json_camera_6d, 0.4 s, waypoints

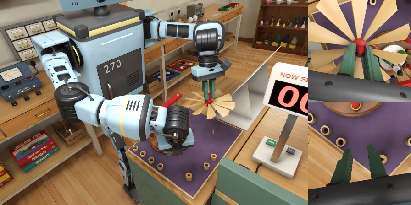R 71 177 675, 5 59 80, 99 -15 5, 26. L 212 -28 726, 16 89 42, -95 25 -18, 15. Base. Camera 665, -10 -81 -58
{"right": {"position": [0.071, 0.177, 0.675], "rotation": [-0.151, -0.790, 0.594, 0.987, -0.151, 0.051], "gripper": 0.026}, "left": {"position": [0.212, -0.028, 0.726], "rotation": [0.270, 0.374, -0.887, -0.950, 0.254, -0.182], "gripper": 0.015}, "base": [0.000, 0.000, 0.000]}

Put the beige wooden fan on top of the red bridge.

{"right": {"position": [0.071, 0.177, 0.675], "rotation": [-0.152, -0.790, 0.595, 0.987, -0.152, 0.050], "gripper": 0.026}, "left": {"position": [0.106, -0.081, 0.694], "rotation": [0.258, 0.383, -0.887, -0.955, 0.241, -0.174], "gripper": 0.000}, "base": [0.000, 0.000, 0.000]}
